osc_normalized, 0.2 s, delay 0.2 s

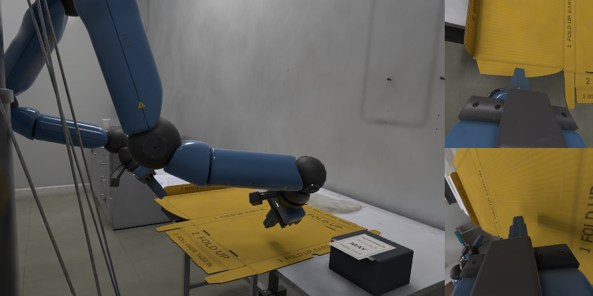R 505 -181 770, 12 67 -74, 4 -74 -67, 0. L 328 168 767, 62 -12 -78, -4 -99 12, 0. Base. Camera -4 -827 1087, 48 86 -15, 88 -48 4

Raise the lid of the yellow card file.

[0.005, -0.015, -0.079, 0.000, 0.000, 0.000, 1.00, -0.038, 0.020, -0.101, 0.016, -0.006, -0.001, 1.00, 0.000, 0.000, 0.000]
